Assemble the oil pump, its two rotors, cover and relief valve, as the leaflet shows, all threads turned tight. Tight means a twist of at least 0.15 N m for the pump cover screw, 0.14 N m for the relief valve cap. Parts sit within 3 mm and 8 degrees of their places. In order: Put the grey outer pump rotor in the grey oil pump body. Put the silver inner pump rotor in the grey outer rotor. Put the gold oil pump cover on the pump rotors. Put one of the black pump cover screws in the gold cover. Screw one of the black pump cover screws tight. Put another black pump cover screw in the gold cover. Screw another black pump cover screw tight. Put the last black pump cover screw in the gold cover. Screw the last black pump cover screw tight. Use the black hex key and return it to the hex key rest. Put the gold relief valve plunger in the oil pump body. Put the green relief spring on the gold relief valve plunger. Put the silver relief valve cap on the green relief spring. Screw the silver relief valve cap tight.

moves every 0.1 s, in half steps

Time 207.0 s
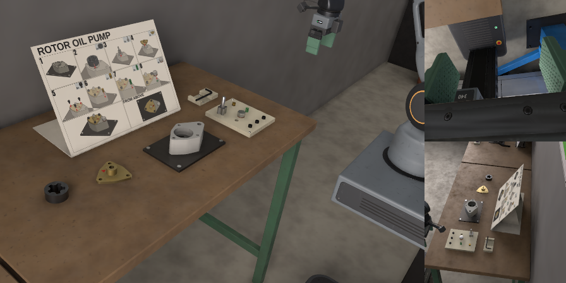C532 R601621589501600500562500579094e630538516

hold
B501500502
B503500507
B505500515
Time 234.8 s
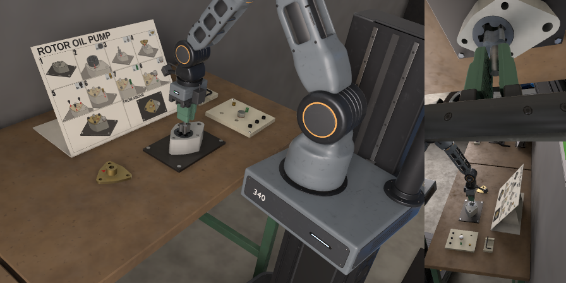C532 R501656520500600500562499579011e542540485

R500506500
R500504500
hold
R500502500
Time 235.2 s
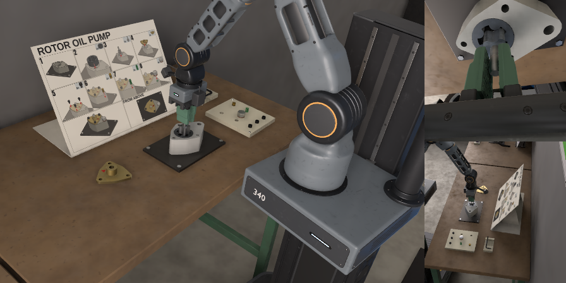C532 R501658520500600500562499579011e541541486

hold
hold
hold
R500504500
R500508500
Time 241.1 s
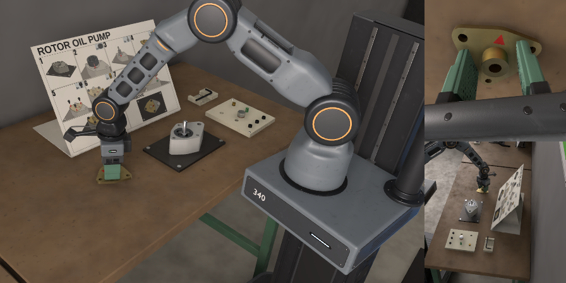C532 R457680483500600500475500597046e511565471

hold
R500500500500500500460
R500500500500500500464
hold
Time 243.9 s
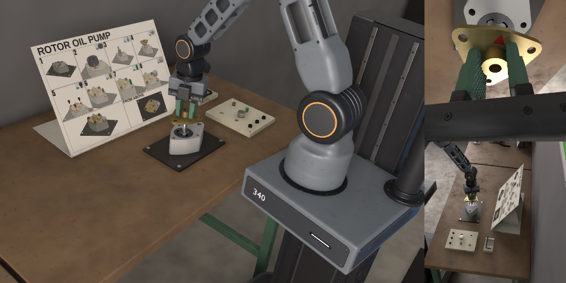C532 R501653520501600500597500475026e544539483

hold
hold
hold
R500502500
R500508500
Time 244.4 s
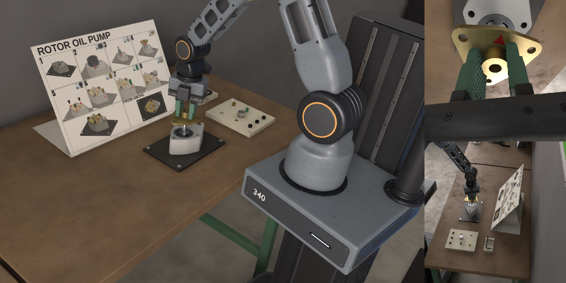C532 R501654520500600500596500473026e543539484

R500510500
R500508500
R502506499
R502504499
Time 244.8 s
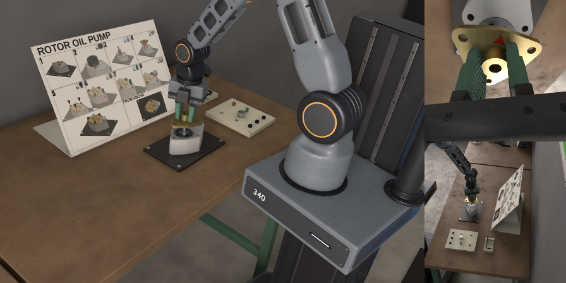C532 R501656520500600500596500473026e542540485

R500504500
R500504500
hold
hold
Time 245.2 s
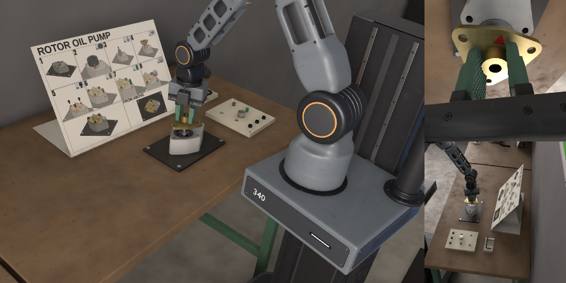C532 R501657520500600500596500473026e542541485

hold
R500504500
R500512500
R500518500
R500522500
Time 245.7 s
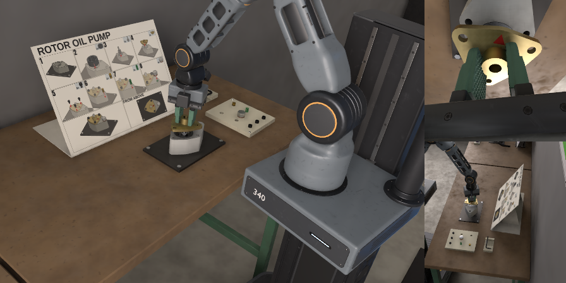C532 R501659520500600500596500473026e541542486

R500524500
R500522500
R500516500
R500510500
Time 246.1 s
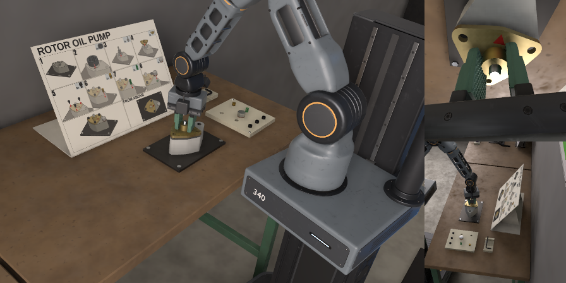C532 R501664520500600500596500473026e538544488

R500506500
R502504499
hold
hold
R500502500500500500512
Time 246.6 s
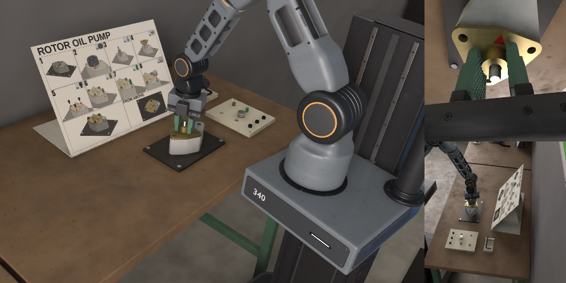C532 R501665520501600500596499473026e538545489

hold
hold
hold
hold
hold
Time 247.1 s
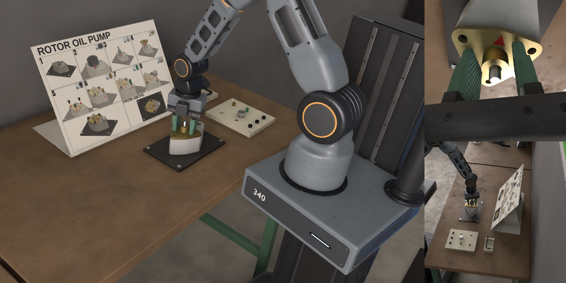C532 R501665520501600500596500473038e537545489

hold
hold
R500488500
R500474500
R502452499
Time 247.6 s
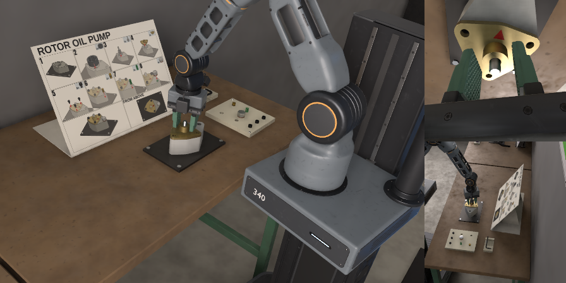C532 R501662520501600500596500473038e539544488

R504438502500498500486
R519438513500486500500
R536448525500470500500
R559468540500444500500
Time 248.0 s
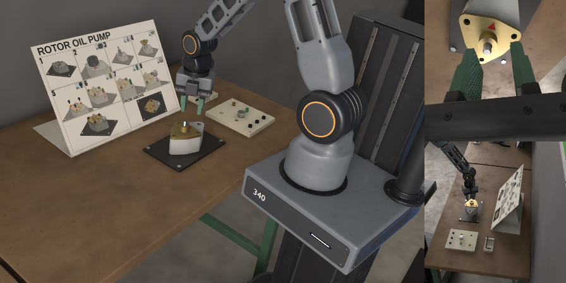C532 R506650523500600500599500489030e547537484

R575488550500420500500
R581506555502404499500
R583516556502398499500
R583524554500396497500
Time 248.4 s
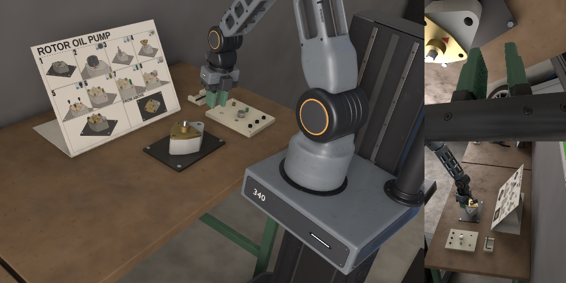C532 R521650533500600500588500547024e554536488

R581528555502394499500
R579532555502396499500
R577536553502396499500
R577540553502394499500
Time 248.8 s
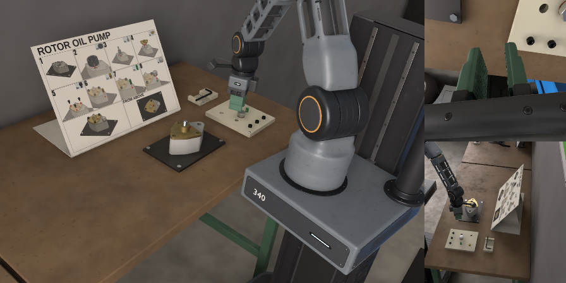C532 R540658546499600500521500598024e559540497

R575542550502396499500
R563540542502400499500
R548534533502408499500
R531528521502432499500
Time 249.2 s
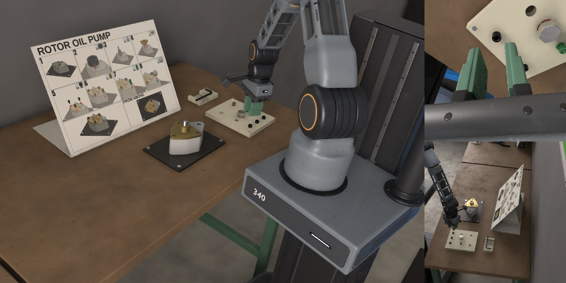C532 R552665553499600499460500591024e564545506

R517520512502456499500
R507510505502478499500
hold
hold
hold
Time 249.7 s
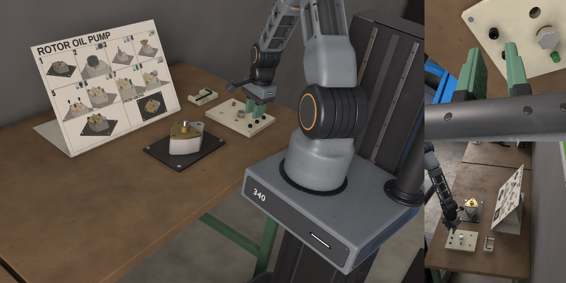C532 R554667555500600500442500581024e564547508

R497508497
R496518495
R493530495
R493538498
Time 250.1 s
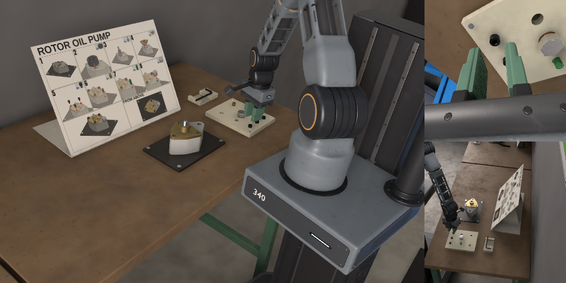C532 R553671554500600500442500581024e563549510

R496536498
R499530498
R499520498
R500510500
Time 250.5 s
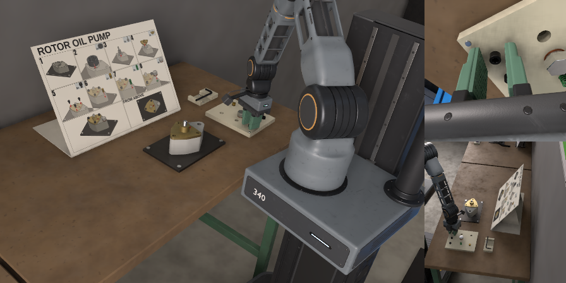C532 R552677554500600500442500581024e562553514

R500504500
hold
R500500500500500500476
hold
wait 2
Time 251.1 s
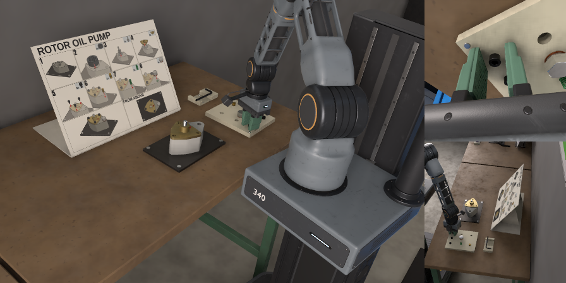C532 R552678554500600500442500581022e562554514

hold
hold
hold
hold
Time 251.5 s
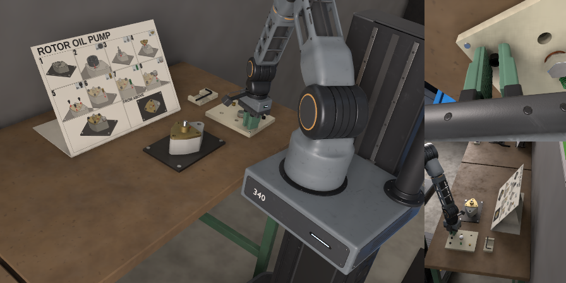C532 R552678554500600500442500581012e562554514

R500486500
R499468498500498500500
R492442494500492500500
R483422488500484500500
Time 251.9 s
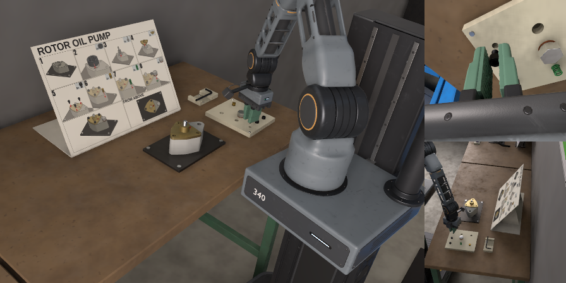C532 R551669553500600500439500579012e563549510

R462418472500468500500
R440426456500454500500
R426438444500444500500
R418448438497438500500
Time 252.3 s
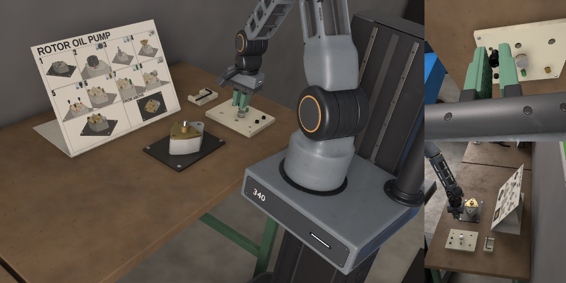C532 R539654544500600501415500553012e560539496

R414460436497434500500
R411468436500434500500
R410474434500436500500
R410480432498434501500
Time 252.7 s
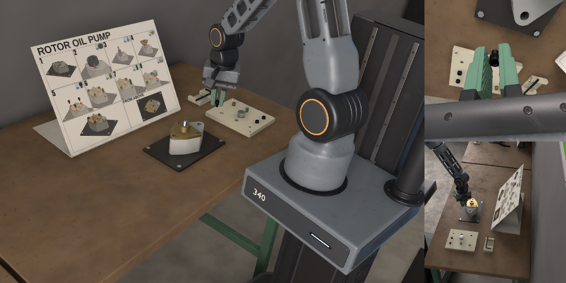C532 R520647530501600501400501508012e555535485

R407490431498434501500
R407500434498434501500
R410516434498436501500
R416532439498436501500
